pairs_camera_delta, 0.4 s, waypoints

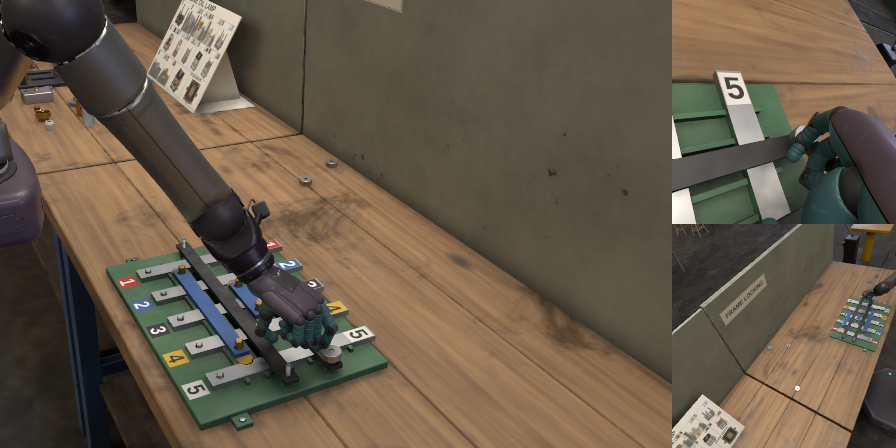R -58 179 1108, -3 89 45, 96 15 -22, 35, tips 15 10 114, 15 77 114, 7 44 74, -10 40 66, -21 39 59. Base. Camera 702, 5 -89 -45

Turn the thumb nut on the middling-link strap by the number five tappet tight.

position x=+25 y=+13 z=-15 rotation rx=-0.2 ry=-1.0 rz=+0.3 grip=+3 thumb thumb_x=+0 thumb_y=+0 thumb_z=+0 index index_x=+0 index_y=+6 index_z=+1 middle middle_x=+0 middle_y=+0 middle_z=+0 ring ring_x=+0 ring_y=+0 ring_z=+0 little little_x=+0 little_y=+0 little_z=+0 | base forward=+1 left=+0 turn_left=+0.1
